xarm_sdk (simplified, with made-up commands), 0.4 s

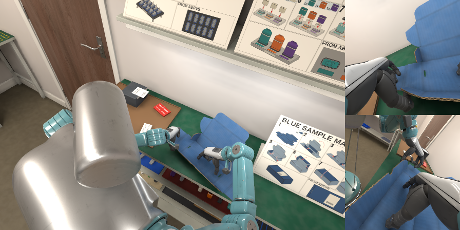R 490 -78 845, -15 1 -99, 2 100 1, 65, tips 15 -9 123, 16 98 126, 6 43 74. L 472 106 847, 20 -19 -96, -87 -48 -9, 30, tips 16 -16 107, 16 -78 107, 6 -44 74. Base. Camera 17 -292 1741, 48 46 -75, 72 -69 3
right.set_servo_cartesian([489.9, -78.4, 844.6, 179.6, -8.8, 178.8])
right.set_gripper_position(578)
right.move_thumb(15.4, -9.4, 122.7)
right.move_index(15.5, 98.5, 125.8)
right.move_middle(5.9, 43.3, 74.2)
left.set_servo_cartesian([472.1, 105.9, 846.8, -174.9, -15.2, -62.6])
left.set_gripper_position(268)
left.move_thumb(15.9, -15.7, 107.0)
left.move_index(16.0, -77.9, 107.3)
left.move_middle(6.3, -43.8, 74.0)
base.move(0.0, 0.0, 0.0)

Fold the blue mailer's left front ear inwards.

right.set_servo_cartesian([487.1, -81.0, 832.6, 180.1, -9.5, 179.5])
right.set_gripper_position(445)
right.move_thumb(10.6, -6.5, 122.8)
right.move_index(17.5, 92.0, 126.8)
right.move_middle(5.9, 43.3, 74.1)
left.set_servo_cartesian([504.9, 83.7, 861.2, -174.9, -15.2, -62.7])
left.set_gripper_position(266)
left.move_thumb(15.5, -15.4, 106.6)
left.move_index(16.0, -78.0, 107.3)
left.move_middle(6.3, -43.8, 74.1)
base.move(-0.1, 0.1, 0.0)
